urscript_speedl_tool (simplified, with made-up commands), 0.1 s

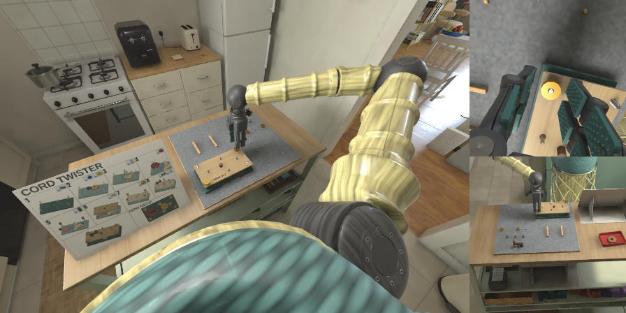R 13 576 585, 0 100 0, 47 0 -88, 39. Base. Head -36 50. Camera 1594, 0 76 65, 100 0 0

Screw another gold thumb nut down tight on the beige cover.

speedl(in_tool([0.074, -0.049, -0.020, 0.00, 0.00, -1.58]), a=5)
rq_move(158)
set_base([0.000, 0.000, 0.00])
set_head([0.00, 0.00])
